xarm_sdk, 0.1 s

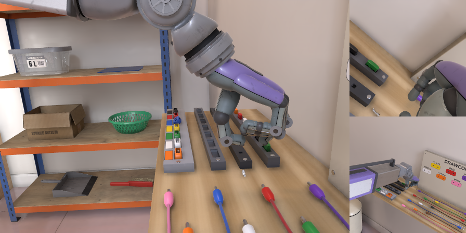R 763 137 54, 0 -2 -100, 97 22 -1, 5, tips 18 31 104, 18 65 105, 7 36 86, -9 31 78, -18 32 70. Base. Camera 740 -242 212, -22 94 -28, 98 21 -5
arm.set_servo_cartesian([762.6, 136.7, 54.4, -179.6, 1.2, 103.0])
arm.set_gripper_position(43)
arm.move_thumb(17.9, 30.9, 104.1)
arm.move_index(17.8, 65.0, 105.2)
arm.move_middle(6.5, 36.0, 86.3)
arm.move_ring(-8.6, 31.3, 78.2)
arm.move_little(-18.2, 31.9, 70.2)
base.move(0.0, 0.0, 0.0)

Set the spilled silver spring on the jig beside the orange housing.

arm.set_servo_cartesian([766.4, 131.1, 48.2, -179.9, -0.5, 102.9])
arm.set_gripper_position(39)
arm.move_thumb(17.9, 30.8, 104.1)
arm.move_index(17.7, 64.7, 105.1)
arm.move_middle(6.5, 36.2, 86.4)
arm.move_ring(-8.8, 31.3, 77.0)
arm.move_little(-17.8, 32.5, 69.8)
base.move(0.1, 0.0, 0.0)
